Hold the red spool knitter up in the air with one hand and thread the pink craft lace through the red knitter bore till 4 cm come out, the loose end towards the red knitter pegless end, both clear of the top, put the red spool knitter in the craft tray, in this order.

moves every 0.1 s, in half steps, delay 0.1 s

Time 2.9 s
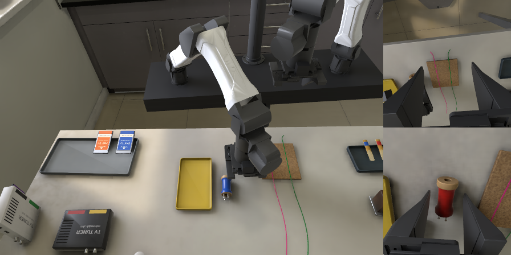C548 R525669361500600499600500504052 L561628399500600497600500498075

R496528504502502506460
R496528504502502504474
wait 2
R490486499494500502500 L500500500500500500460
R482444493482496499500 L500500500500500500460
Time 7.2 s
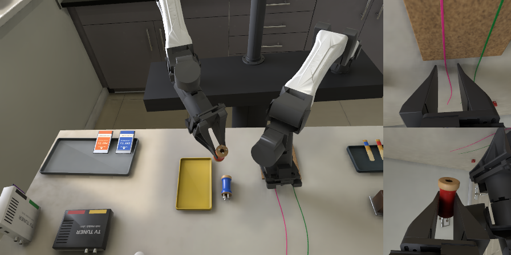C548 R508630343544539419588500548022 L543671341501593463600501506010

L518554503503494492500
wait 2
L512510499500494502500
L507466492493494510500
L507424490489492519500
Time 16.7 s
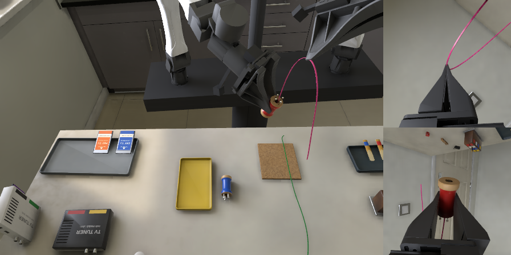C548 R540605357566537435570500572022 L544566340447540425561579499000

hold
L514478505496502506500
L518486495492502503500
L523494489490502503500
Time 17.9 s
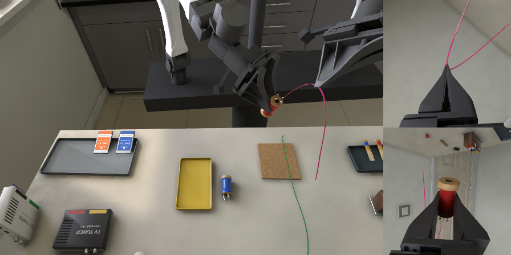C548 R540606357566539436570500572022 L549578335448541425562579501000

L497502516488502507500
L493502520
L488502523488500507500
L488500525
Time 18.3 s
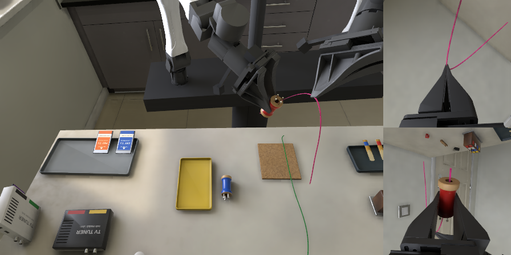C548 R540606357566539436570500572022 L549584337448542426562578501000

L486498527487498509500
L488496525
L491494521
L495484514
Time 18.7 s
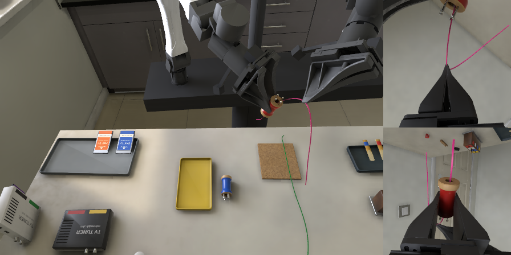C548 R540606357566539436570500572022 L547591341447542426562579500000

hold
hold
hold
hold
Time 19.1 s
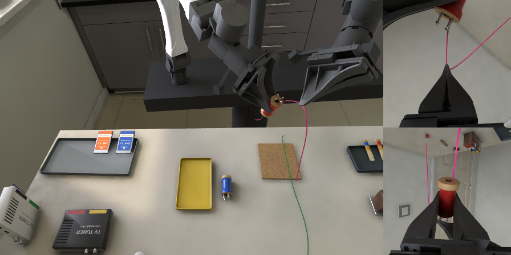C548 R540606357566539436570500572022 L546592341447540425561579499000

hold
hold
hold
hold
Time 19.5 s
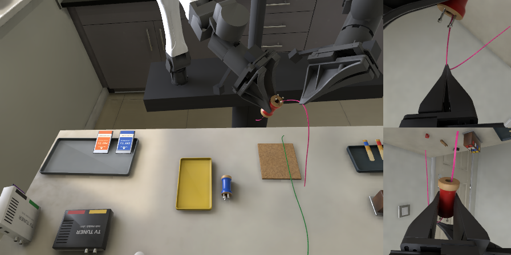C548 R540606357566539436570500572022 L546592341447539425561579499000

hold
hold
hold
hold
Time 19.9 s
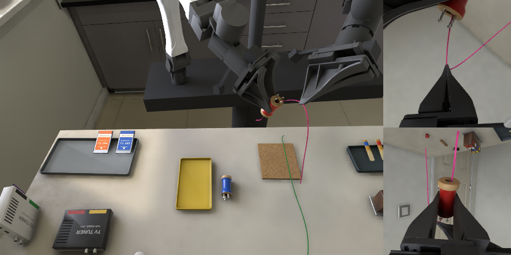C548 R540606357566539436570500572022 L546592341447539425561579499000

hold
hold
hold
hold
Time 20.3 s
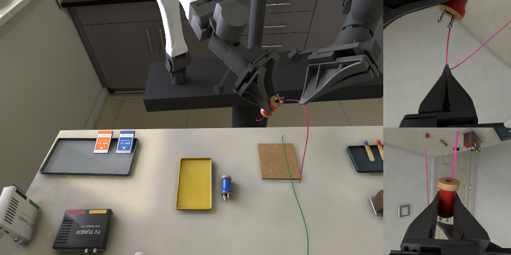C548 R540606357566539436570500572022 L546592341447539425561579499000

hold
hold
hold
hold
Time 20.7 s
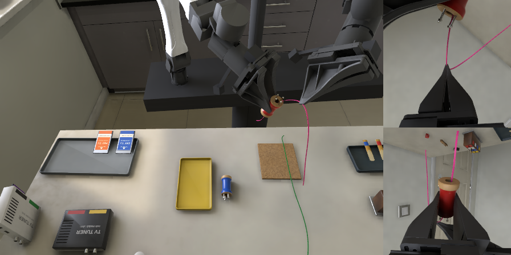C548 R540606357566539436570500572022 L546592341447539425561579499000

hold
hold
hold
hold
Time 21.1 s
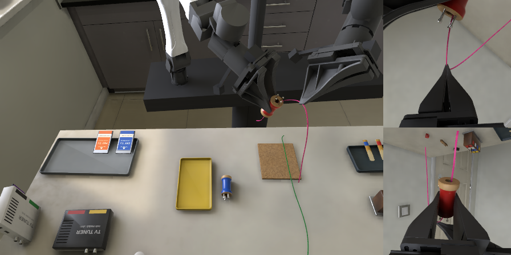C548 R540606357566539436570500572022 L546592341447539425561579499000

hold
hold
hold
R502506496
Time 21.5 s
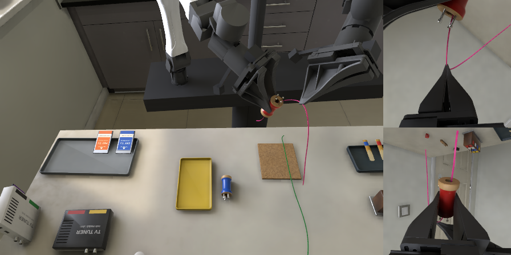C548 R540606357566539436570500572022 L546592341447539425561579499000

hold
hold
hold
hold
